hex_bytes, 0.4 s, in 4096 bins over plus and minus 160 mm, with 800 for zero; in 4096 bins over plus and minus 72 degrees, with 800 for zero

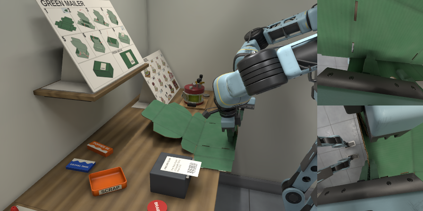R 339 480 958, -9 98 -19, -95 -3 31, 3. L 287 508 878, 20 97 12, 29 -17 94, 0. Base. Camera 1286, -1 38 93, 100 2 0

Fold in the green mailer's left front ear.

800800800800800800F339666B25DD7FC89D812FED800800800
